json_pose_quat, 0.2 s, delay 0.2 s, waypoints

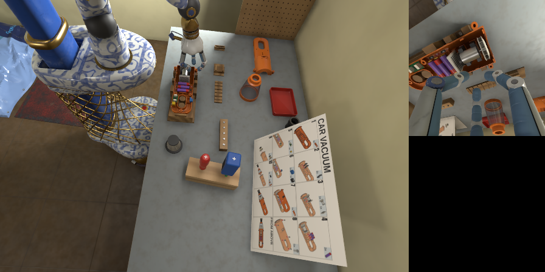R 416 -41 897, 11 -4 -99, 81 58 6, 33, tips 0 -25 146, 21 12 147, -22 12 147. Base. Camera 433 -708 1582, 6 44 -90, 100 4 8
{"arm": {"position": [0.416, -0.041, 0.897], "rotation": [0.058, 0.460, 0.886, 0.006], "gripper": 0.033, "thumb": [0.000, -0.025, 0.146], "index": [0.021, 0.012, 0.147], "middle": [-0.022, 0.012, 0.147]}, "base": [0.000, 0.000, 0.000]}

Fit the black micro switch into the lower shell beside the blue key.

{"arm": {"position": [0.413, 0.070, 0.890], "rotation": [0.058, 0.592, 0.804, -0.007]}}
